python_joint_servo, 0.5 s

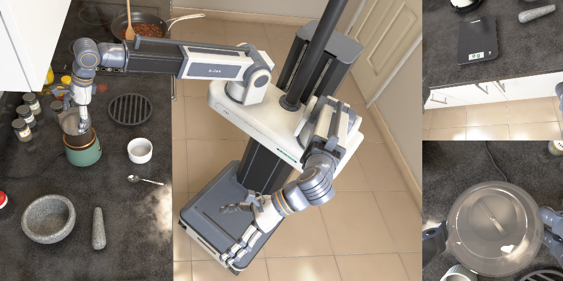R joints 28 104 150 4 -87 79, 613 -447 196, 30 -8 -95, -28 -96 -1, 86, tips 0 -50 146, 12 52 147, -12 54 147. L joints 12 110 23 33 -76 22, 604 159 273, 61 -41 -68, -74 -61 -29, 126, tips 0 75 145, 12 -74 147, -12 -74 147. Torso joints 687. Camera 935 250 1033, -54 -31 -78, -64 76 14
right.servo_j([0.483, 1.822, 0.150, 0.067, -1.514, 1.383])
right.gripper.move(0.086)
right.move_thumb(0.000, -0.050, 0.146)
right.move_index(0.012, 0.052, 0.147)
right.move_middle(-0.012, 0.054, 0.147)
left.servo_j([0.216, 1.926, 0.023, 0.573, -1.333, 0.386])
left.gripper.move(0.126)
left.move_thumb(0.000, 0.075, 0.145)
left.move_index(0.012, -0.074, 0.147)
left.move_middle(-0.012, -0.074, 0.147)
torso.move(0.687)

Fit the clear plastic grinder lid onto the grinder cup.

right.servo_j([0.458, 1.824, 0.148, 0.036, -1.510, 1.392])
right.gripper.move(0.071)
right.move_thumb(0.000, -0.016, 0.140)
right.move_index(0.012, 0.024, 0.146)
right.move_middle(-0.012, 0.025, 0.145)
